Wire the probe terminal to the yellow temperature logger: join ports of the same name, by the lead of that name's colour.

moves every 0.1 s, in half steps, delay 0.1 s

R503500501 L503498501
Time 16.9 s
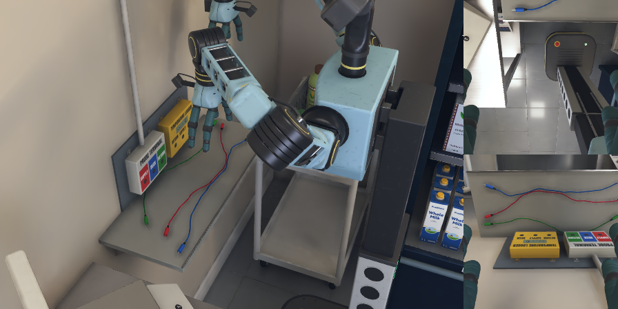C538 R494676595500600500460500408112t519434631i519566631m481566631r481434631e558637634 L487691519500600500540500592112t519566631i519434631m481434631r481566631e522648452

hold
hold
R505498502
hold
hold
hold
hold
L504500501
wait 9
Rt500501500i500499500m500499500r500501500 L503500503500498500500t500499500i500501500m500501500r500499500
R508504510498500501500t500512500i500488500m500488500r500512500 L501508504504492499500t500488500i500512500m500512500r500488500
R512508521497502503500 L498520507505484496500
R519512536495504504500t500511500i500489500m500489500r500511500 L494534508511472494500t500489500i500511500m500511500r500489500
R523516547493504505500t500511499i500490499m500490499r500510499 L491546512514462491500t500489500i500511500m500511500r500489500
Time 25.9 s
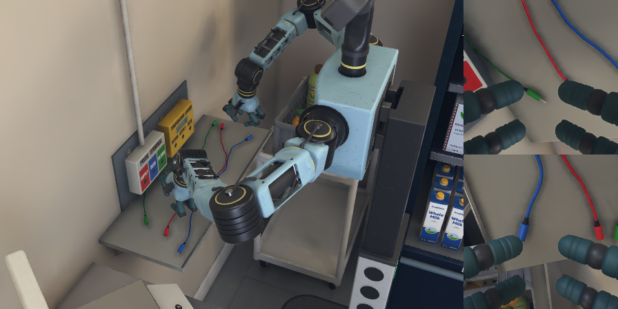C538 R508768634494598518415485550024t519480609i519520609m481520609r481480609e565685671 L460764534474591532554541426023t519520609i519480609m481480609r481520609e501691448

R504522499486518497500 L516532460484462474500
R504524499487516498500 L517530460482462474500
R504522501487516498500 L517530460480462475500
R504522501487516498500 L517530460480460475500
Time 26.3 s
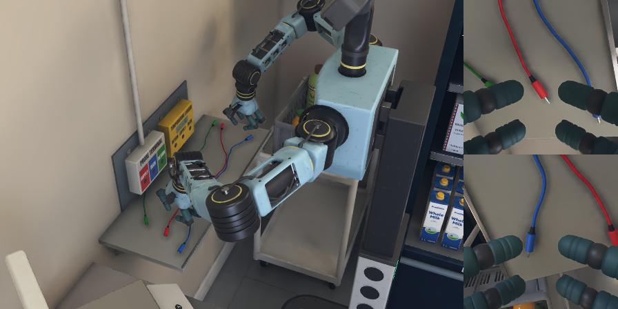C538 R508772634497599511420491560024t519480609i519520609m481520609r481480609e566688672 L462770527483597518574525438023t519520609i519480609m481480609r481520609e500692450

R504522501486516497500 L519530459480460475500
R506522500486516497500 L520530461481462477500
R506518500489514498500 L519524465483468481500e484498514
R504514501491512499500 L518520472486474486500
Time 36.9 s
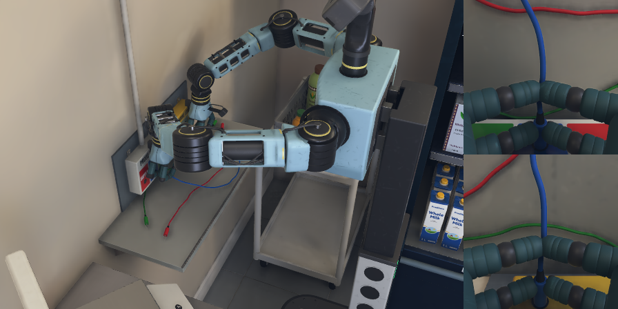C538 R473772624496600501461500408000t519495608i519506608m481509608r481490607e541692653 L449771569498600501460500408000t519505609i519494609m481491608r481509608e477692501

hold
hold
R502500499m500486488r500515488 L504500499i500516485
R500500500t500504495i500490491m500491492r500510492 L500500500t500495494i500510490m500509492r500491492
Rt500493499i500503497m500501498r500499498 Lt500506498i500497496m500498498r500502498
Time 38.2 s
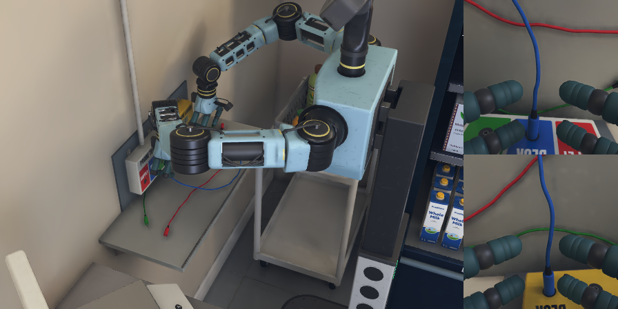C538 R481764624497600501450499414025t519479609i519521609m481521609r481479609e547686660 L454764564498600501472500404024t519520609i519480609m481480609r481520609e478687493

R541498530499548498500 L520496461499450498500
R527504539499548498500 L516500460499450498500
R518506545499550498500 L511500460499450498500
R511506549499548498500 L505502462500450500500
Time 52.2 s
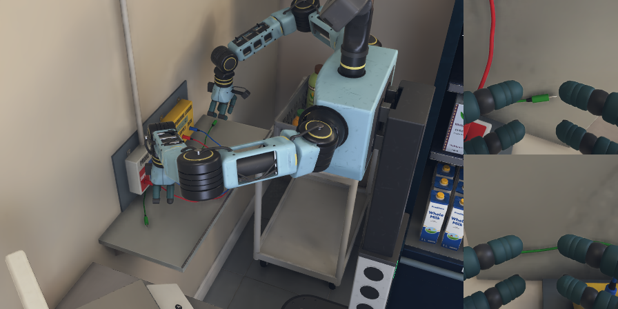C538 R492766644495600501465499406024t519480609i519520610m481520609r481480609e563686670 L451765537495600500511501401024t519520609i519480609m481480609r481520609e485687470

R505530602502498499500 L466526465497458499500
R471536574 L449534495498472501500
R447540549 L439540520
R441534525 L441536532
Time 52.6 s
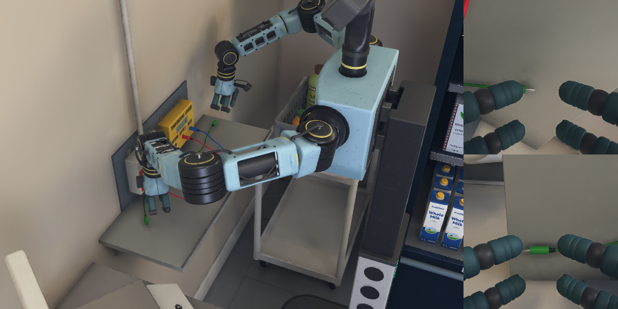C538 R490771659496600501466499406024t519480609i519520610m481520609r481480609e563689670 L444771534496600498530500405024t519520609i519480609m481480609r481520609e483689473

R452524513 L454528527e479512554
R472512504 L474514518
R491504499
hold
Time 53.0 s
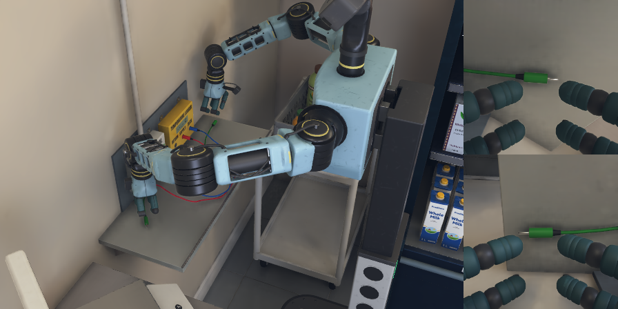C538 R483775660496600501465500406024t519480609i519520610m481520609r481480609e557692667 L437775537496600498530499405024t519520609i519480609m481480609r481520609e481690480

R504498499
R502500499500500500500
R500500500
hold
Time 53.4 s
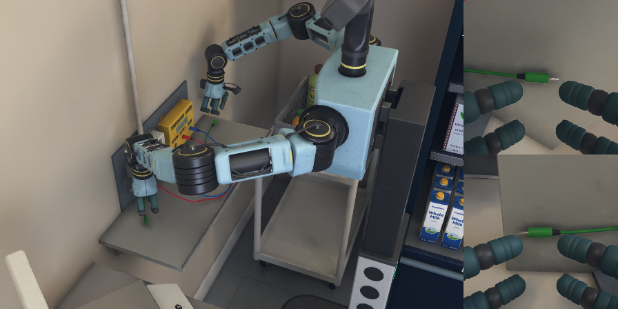C538 R483775660496600501466500406024t519480609i519520610m481520609r481480609e557692667 L437774538496600498530500405024t519520609i519480609m481480609r481520609e481690480

hold
R501510497 L504512499500502500500
R501526497 L501528497502506499500
R501552496 L499552498502510499500
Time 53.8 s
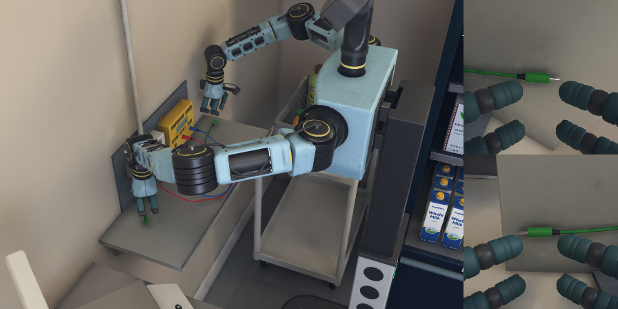C538 R483776660496600501465500406024t519480609i519520610m481520609r481480609e557693667 L437776538496600498529500404024t519520609i519480609m481480609r481520609e480691480

R500568494 L499568498502512499500
R500566494 L502568499
R504554494e485524486 L506556500
R519532489 L516532496
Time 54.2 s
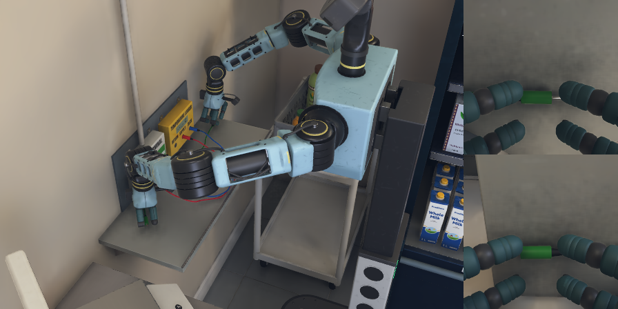C538 R483786660496600501466500406024t519480609i519520610m481520609r481480609e555697665 L437786538496600499524500403024t519520609i519480609m481480609r481520609e480695482

R536514483 L529514492
R551498475 L546502486
R553488475 L562498482e509486467
R535466479500504500500 L569498480
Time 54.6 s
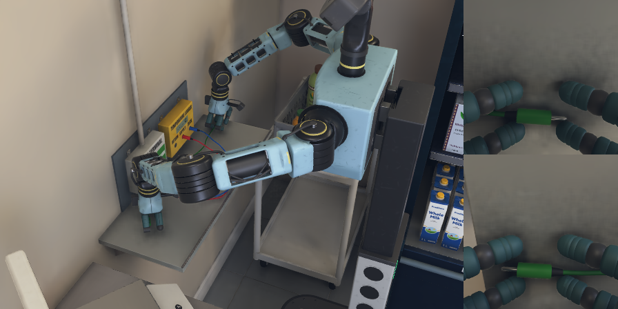C538 R489788656496600502466500406023t519480609i519519609m481520609r481480609e558697668 L443789536496600499524501403024t519520609i519480609m481480609r481520609e481696479

R514446485499510498500 L573498478
R493440481498522494500 L573500478
R484448474497530492500 L573500478
R484464472495530493500 L571496479
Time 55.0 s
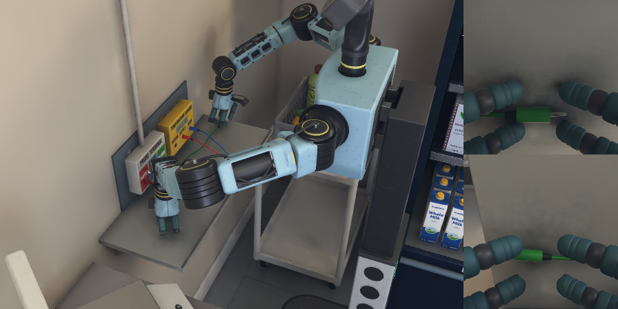C538 R490780653498600501456500410023t519480609i519519609m481520609r481480609e559693668 L455789532495600500524501403024t519520609i519480609m481480609r481520609e484695472

R488476479496528495500e476490487 L565488481
R493486487497540497500 L544466493499498498500e510486480
R499492496499558498500 L518446508499492498500e501474496
R502496499500580500500 L494438532501480496500e490476519
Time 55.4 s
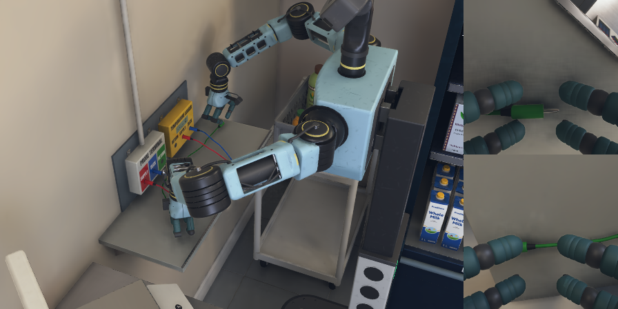C538 R488777650500600500437500422023t519480609i519519609m481520609r481480609e557691667 L463785530496600499525501403024t519520609i519480609m481480609r481520609e486693467

R503500501500596500500 L484448550502470493500e481484536
R502500499500606500500 L484462550502468493500
R502500499500610500500 L489476540502470493500
R502498499500610500500 L495486521501462497500
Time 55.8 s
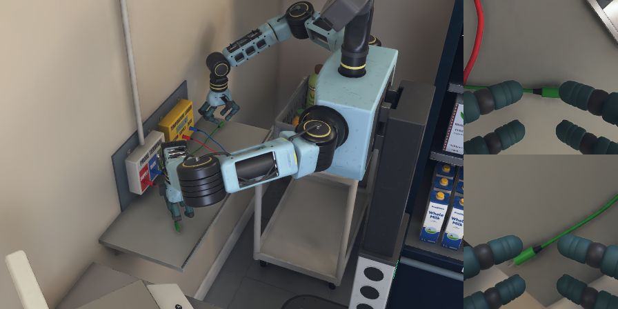C538 R488777650500600500405500469023t519480609i519519609m481520609r481480609e556691667 L460777538500600500541500409024t519520609i519480609m481480609r481520609e483690472

R504498499500608500500e497496499 L501494508502446499500
R504498499500600500500 L503498501500426500500
R504498499500586500500 L502498499500410500500
R502498499500558500500 L502498499500400500500e497498503
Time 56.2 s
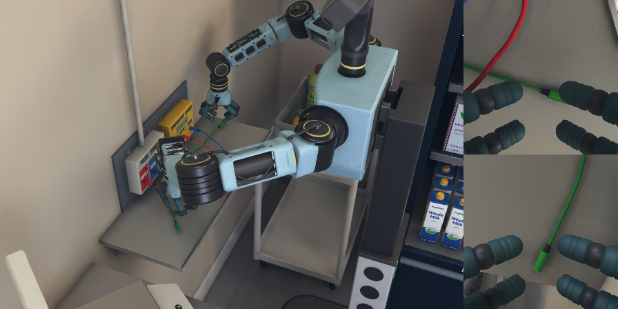C538 R488777650500600500404500527023t519480609i519519609m481520609r481480609e556690667 L460777539500600500572500430024t519520609i519480609m481480609r481520609e483691473

L500498500500398500500
L502500499500396500500
L502500499500398500500
L504500499501406502500
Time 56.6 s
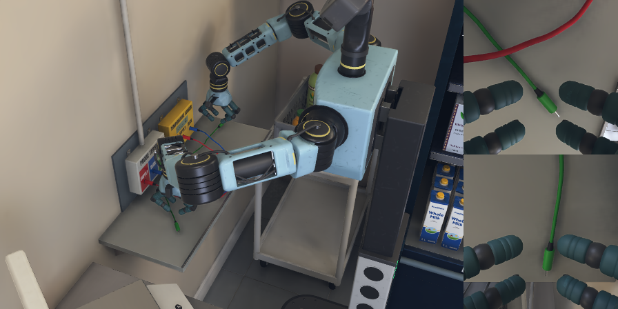C538 R488777650500600500408500539023t519480609i519519609m481520609r481480609e556690667 L460777539501600500598499483024t519520609i519480609m481480609r481520609e483691473

L502498499501420502500
L504498499500446500500
hold
hold
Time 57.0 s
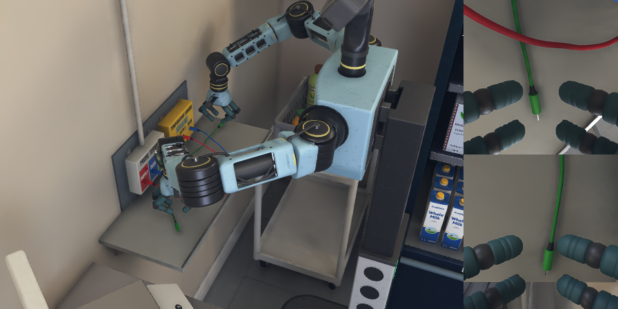C538 R488777650500600500408500539023t519480609i519519609m481520609r481480609e556690667 L460777539500600500598500519024t519520609i519480609m481480609r481520609e483692473

hold
hold
R500508500501504502500 L499508498501498502500e496496508
R497518503501508502500 L497518497501492502500
R491534510501514502500 L490534495501486502500
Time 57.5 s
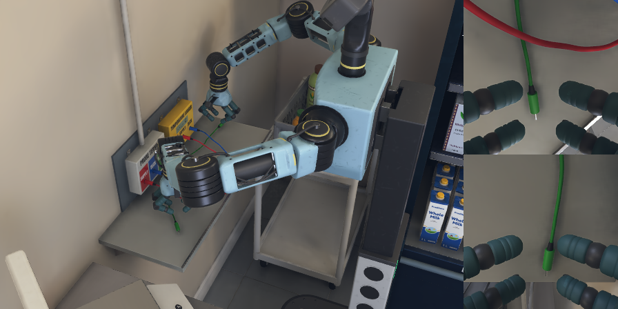C538 R488777650500600500408500540023t519480609i519519609m481520609r481480609e556691667 L460777539500600500598500521024t519520609i519480609m481480609r481520609e483691473

R488546513500518500500 L487546494500480500500
R489550510500516500500 L488550496500484500500
R493546505500512500500 L492546496500488500500
R499538503 L499538498
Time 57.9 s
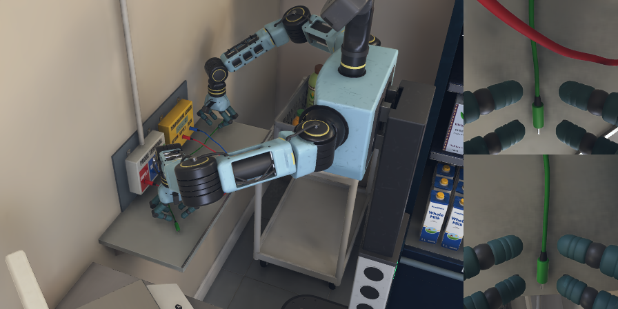C538 R485785652500600500412500548023t519480609i519519609m481520609r481480609e553696664 L457785539500600500595500530024t519520609i519480609m481480609r481520609e482695475

R503530501 L504530499
R504518499 L504518499
hold
Ri500501500
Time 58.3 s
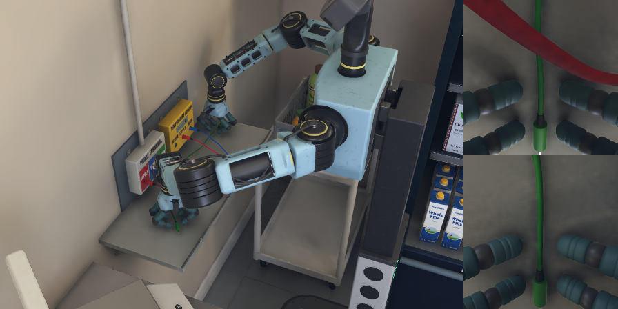C538 R485789653500600500413500550023t519480609i519519609m481520609r481480609e552698664 L457789539500600500595500531024t519520609i519480609m481480609r481520609e482696476

hold
hold
Rt500505500i500495500m500495500r500504500 Lt500495500i500505500m500505500r500495500
hold
Rr500504500
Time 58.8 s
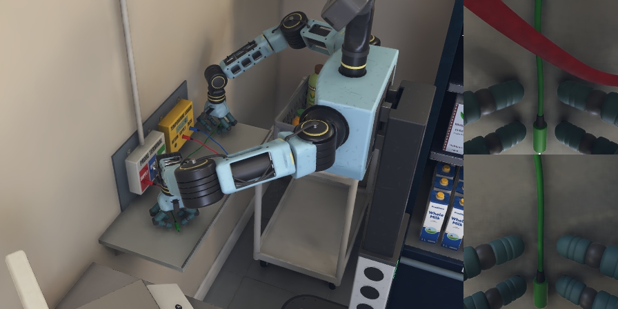C538 R485790652500600500413500550017t519484609i519517609m481517608r481483608e552698663 L457789538500600500595500531017t519516608i519483608m481483608r481517608e482697476

Rt500504501i500496501m500496501r500504501 Lt500496501i500504501m500504501r500496501
Rt500504501i500496501m500496501r500504501 Lt500496501i500504501m500504501r500496501
Rt500504501i500496501m500496501r500504501 Lt500496501i500504501m500504501r500496501
Rt500505500i500495500m500495500r500504500 Lt500495500i500505500m500505500r500495500
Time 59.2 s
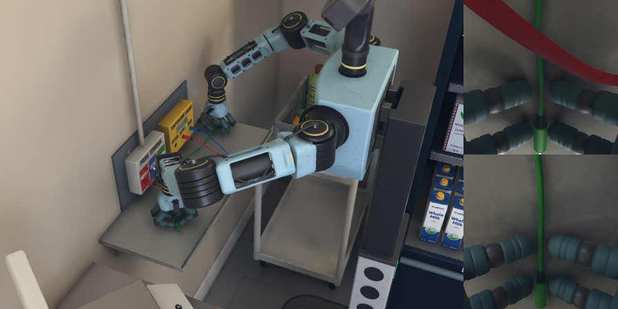C538 R485789652500600500413500550007t519489609i519512609m481513609r481487609e552698663 L457789538500600500595500531008t519512609i519488609m481487609r481512609e482697476

Rt500505500i500495500m500500501r500500501 Lt500495500i500505500m500499500r500501500
Rt500505500i500495500m500501500r500499500 Lt500495500i500505500m500499500r500501500
Rt500505500i500495500 Lt500495500i500505500
Rt500505500i500495500 Lt500495500i500505500
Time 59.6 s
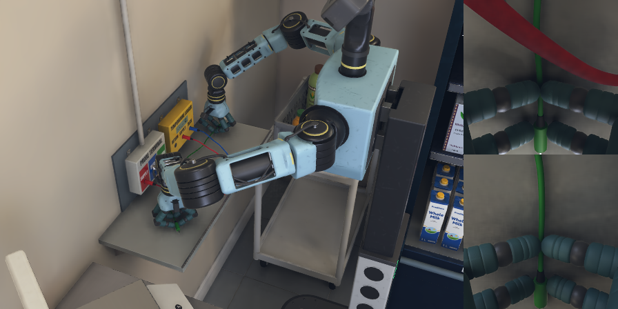C538 R485789652500600500413500550000t519493609i519508609m481513609r481487609e552698663 L457789538500600500595500531000t519507609i519492609m481487609r481513609e482697476

Rt500501500i500499500m500499500r500501500 Lt500499500i500501500
Rt500505496i500492494m500492495r500508495 Lt500496496i500507495m500507496r500493496
Rt500509492i500486488m500485490r500514490 Lt500492492i500514488m500514490r500486490
Rt500511489i500482484m500483486r500517486 Lt500488490i500517484m500517486r500483486
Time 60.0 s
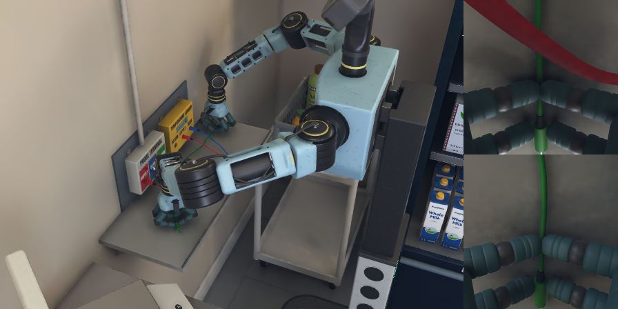C538 R485790652500600500413500550000t519495609i519507609m481510608r481489608e552698663 L457790538500600501595500531000t519506609i519493609m481489608r481511608e482697476

Rt500511490i500483485r500516487 Li500517485
R504494501502498499500m500485488 L504494499500504500500t500490491i500516486m500515488r500485488
R504482499502494499500 L502484499500508500500
R508466497500484500500t500509493i500485488m500487491r500514490 L503468501500516500500
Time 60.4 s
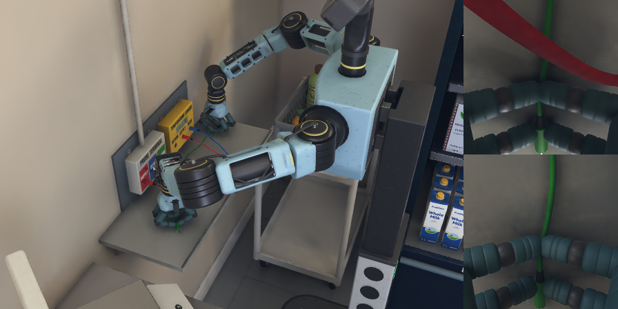C538 R485789652500600500413500549000t519495608i519507608m481509607r481490608e552698664 L457789538500600500595500530000t519505608i519493608m481490607r481510607e482696476

R516452490501472502500t500507494i500488490m500490493r500511492e515468514 L503454503499526503500t500491493i500513489m500512491r500488491
R524448483501460502500t500506496i500491493m500493495r500508495 L506450504498536501500t500493495i500511492m500509494r500490493
R531448478503454501500t500504498i500493496m500495497r500505497 L505450507498544501500t500495497i500508495m500507496r500493496
R532454476502450499500t500502499i500496498m500498499r500503499 L505456509500548500500t500497498i500505497m500504498r500496498
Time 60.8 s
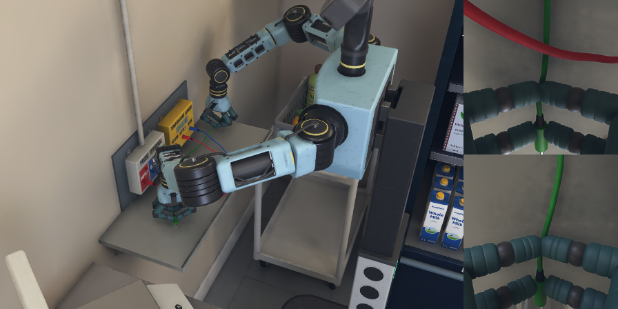C538 R488781650499600501405499531000t519495609i519507609m481510608r481489609e556692667 L458782539500600500599501512000t519505609i519493609m481490608r481510608e482693475

R530456477501450497500r500503498 L503458509500548500500t500497498i500504497m500503498r500497498
R527458475499450498500t500503498m500497498 L503460509500548500500i500505497m500504498
R524460472500450500500i500495497r500505497 L504462511498548501500i500506496m500505497r500495497
R521464469500450500500t500504497i500494496m500495497r500505496e510492505 L505464515498548501500t500496497m500506496r500494496e495482510
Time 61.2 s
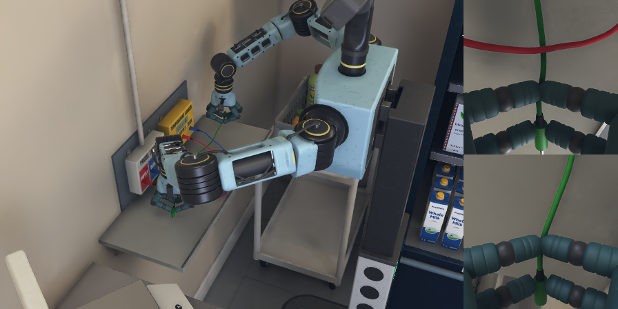C538 R493774646499600501400499502000t519494609i519507609m481510609r481488609e560688669 L458775541499600500599501484000t519505609i519493609m481489609r481511609e483691474

R515468465502450499500i500493495m500495496r500506496e499482498 L507468519498548501500i500507495e494482513
R510472462502450499500m500494496e492482494 L507472521500546500500t500495496m500507495r500493495e495484515
R503476461502450499500t500505497r500507496e486480490 L509476524500546500500i500508494
R497480456500450500500t500503498i500495497m500497498r500504498 L509480526500548500500t500494496i500509494m500508495r500492495
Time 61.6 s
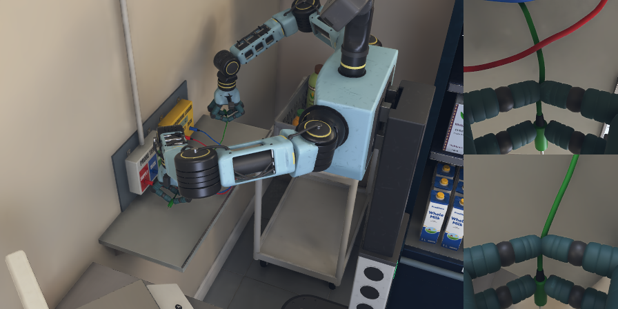C538 R494769640498600502404499473000t519494609i519507609m481510608r481489609e560685669 L459770544499600500591501458000t519505609i519493609m481489608r481511608e482688476

R491484452500450500500 L508484529498548501500i500509493m500509494r500492494
R488486449500452500500 L510486533501548502500i500510493r500491494
R486490448502452499500r500504497 L511490536501546502500i500509494m500508495r500492495e490492531
R484490448502450499500 L512492538500548500500t500496497i500506496m500505497r500495497
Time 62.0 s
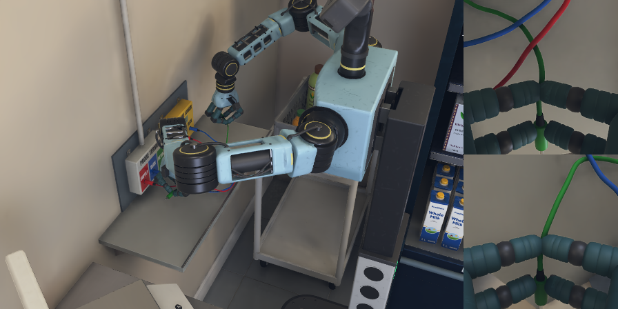C538 R492767633498600502413499450000t519494609i519507609m481511609r481489609e557685667 L460768549498600500578501437000t519505609i519493609m481490608r481510608e481688479

R483490447500450500500 L512492540498548501500t500497498i500504497m500503498r500497498
R483492447500450500500 L510494539498548501500
R483492447501450502500 L510494539501546502500
R483490447501450502500 L512494540501546502500
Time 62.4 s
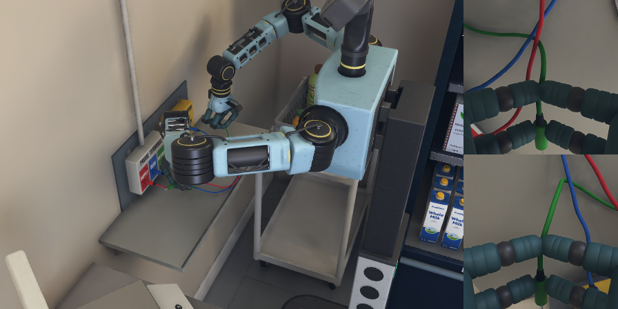C538 R489766624498600502434500425000t519494609i519507610m481511609r481489609e550684662 L461767556498600500555501416000t519505609i519493609m481489609r481511609e479687486

R483490447501450502500 L512494540501548502500
R485490452501456502500 L512494538500548500500
R488492462501466502500 L512494538500548500500
R493496475500478500500 L510494541500548500500e495498540
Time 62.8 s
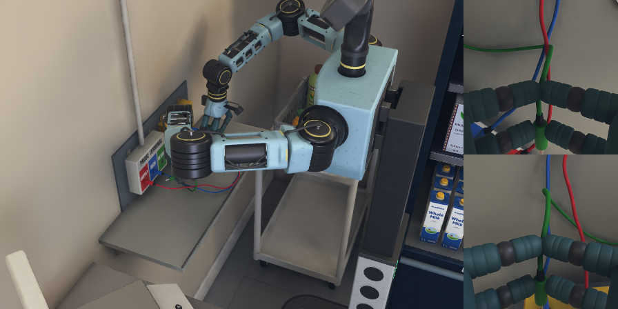C538 R486764616496600502456500410000t519494609i519507610m481511609r481489609e546684658 L463766563497600500530501404000t519505609i519493609m481489609r481511609e478687491

R497498486500488500500 L512492540501548502500e496494542
L512494540501548502500
L512494538501546502500
L507498538499546503500
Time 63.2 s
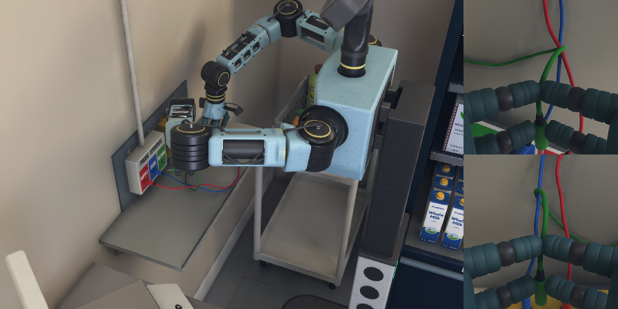C538 R485764614496600502461500408000t519494609i519507610m481511609r481489609e545685657 L464765569497600501505501400000t519505609i519493609m481489609r481511609e478686496

L502504535499546503500
L496514531498548501500
L490522527500546500500
L488526521500542500500
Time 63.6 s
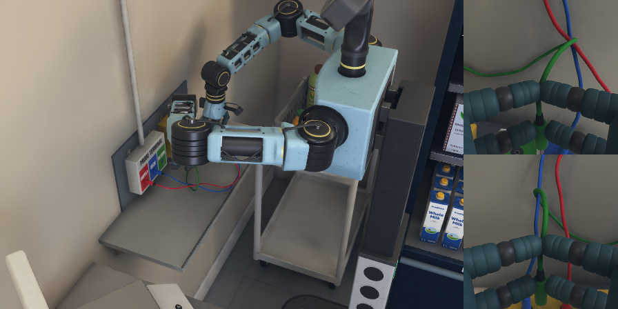C538 R485764614496600501460500408000t519494609i519507610m481511609r481489609e545685657 L464767576497600501475500403000t519505609i519493609m481489609r481511609e477689503

L488526513501532502500
L490518508501520502500
L494510502501510502500
hold
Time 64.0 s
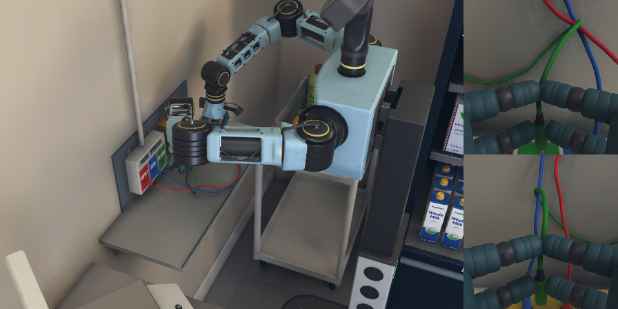C538 R485764614496600501460500408000t519494609i519507610m481511609r481489609e545685658 L462771578497600501461500408000t519505609i519493609m481489609r481511609e477691505

hold
hold
hold
L496500501500502500500
L489502504500506500500
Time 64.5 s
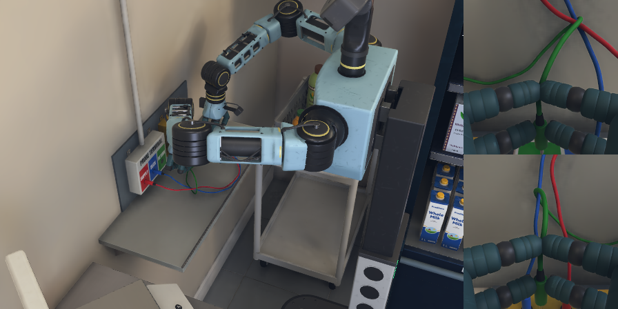C538 R485764614496600501460500408000t519494609i519507610m481511609r481489609e545685658 L461771578496600502460500408000t519505609i519493609m481489609r481511609e477691505

L482504509500508500500
L480504509501508502500
L482502509501506502500
L485502505
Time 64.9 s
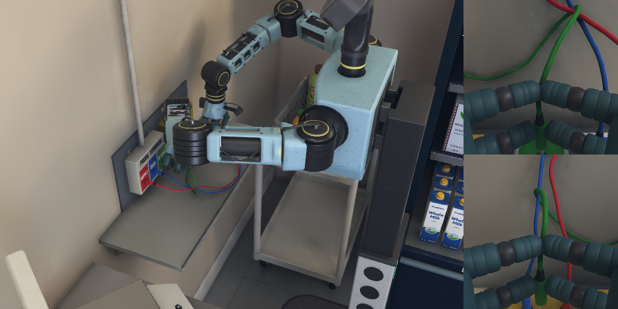C538 R485764614496600501460500408000t519494609i519507610m481511609r481489609e545685658 L459771579497600502457500410000t519505609i519493609m481489609r481511609e478692507

L487500505
L487500505
L487500505i500505496m500504497r500496497
L485500505i500506496m500505497r500495497e502502516
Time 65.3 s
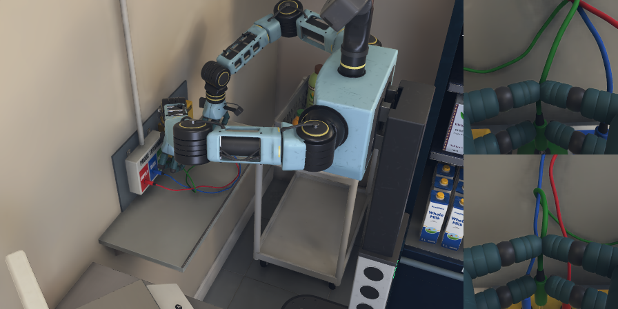C538 R485764614496600501460500408000t519494609i519507610m481511609r481489609e545685658 L456772580496600502456500410000t519505609i519493609m481489609r481511609e478693509

L485500505t500496497m500506496r500494496e502502516
L483500506i500507495e502502516
Re497496497 L481500507t500495497i500508495m500507496r500493496e502502516
L481500507t500495496i500508494m500507495r500493495
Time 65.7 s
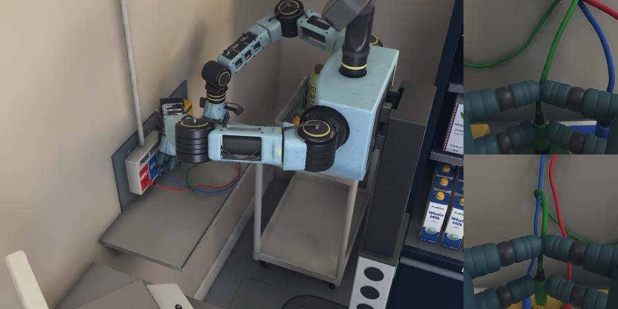C538 R486764614496600501460500408000t519494609i519507610m481511609r481489609e545685657 L454772581496600502456500410000t519505609i519493609m481489608r481510608e478693511

Lt500494496i500509494m500508495
Li500509493r500492495
Lt500496497i500507495m500506497r500495497
Lt500497498i500504497m500503499r500497499
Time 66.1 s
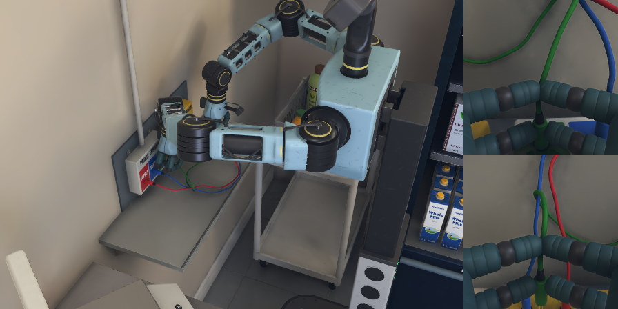C538 R486764614496600502460500408000t519494609i519507610m481511609r481489609e545684657 L453772581496600502455500410000t519505609i519493609m481489608r481510608e478693511

hold
hold
L492502503i500505497m500504498r500496498
L496502501i500506496
L502502499i500505497r500497498
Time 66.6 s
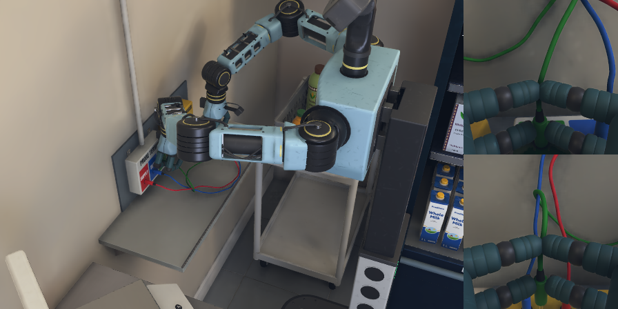C538 R485764614496600501460500408000t519494609i519507610m481511609r481489609e545684657 L453772581495600502456500410000t519505609i519493609m481489608r481511608e478693511

L506500498i500506496r500496498
L507500495i500505496
L509500495i500505497
L509502495r500497498
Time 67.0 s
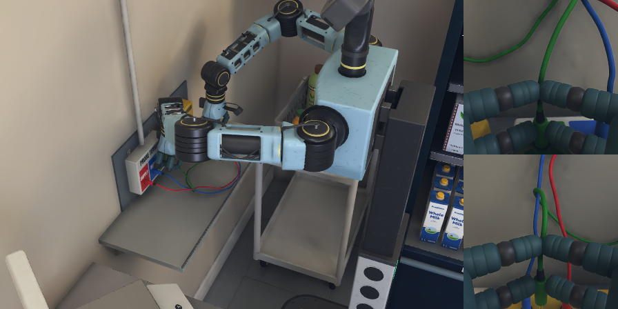C538 R485764614496600501460500408000t519494609i519507610m481511609r481489609e545684657 L453772581495600502456500410000t519505609i519493609m481489608r481511608e478693510

hold
hold
L504500499m500503498
R504498499 L502500499t500503499i500499498m500499499r500500499
L500500500t500512500i500490500m500492501r500508501
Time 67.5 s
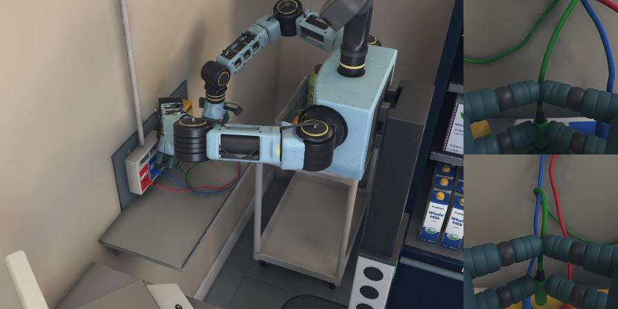C538 R485764614496600501460500408000t519494609i519507610m481511609r481489609e545684657 L453772581496600502456500410000t519505609i519493609m481489608r481511608e478693510

L502500499t500515500i500484500m500487501r500512501
L506488498t500514500m500488501r500512501
R501500497 L512474492t500509500i500490500
R495500487 L525454476499500498500
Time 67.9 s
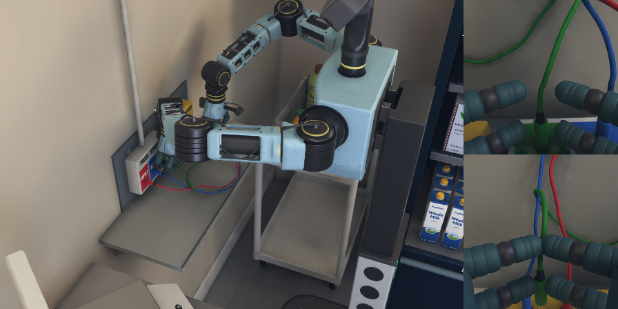C538 R485764614496600501460500408000t519494609i519507610m481511609r481489609e545684657 L454771581496600502456500410026t519521609i519479609m481478609r481522609e478692510

R485500469 L538442457499498498500i500498500m500499500r500501500
R468500439 L551438429499496496500
R455502416 L556446406498494494500e504460403
R443514412 L553454388497492492500
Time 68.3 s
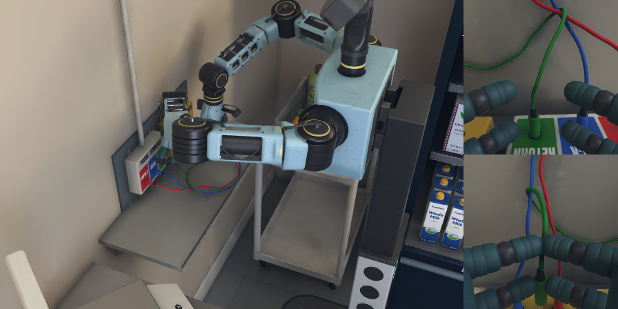C538 R482764609497600501460500408000t519494609i519507610m481511609r481489609e539686651 L460762574496600502457500410032t519524609i519476609m481476609r481524609e478686498

R441526425 L545460378
R450536456 L529466373496494495500
R465534485 L511472371
R481524500e487512477 L496476370497498497500
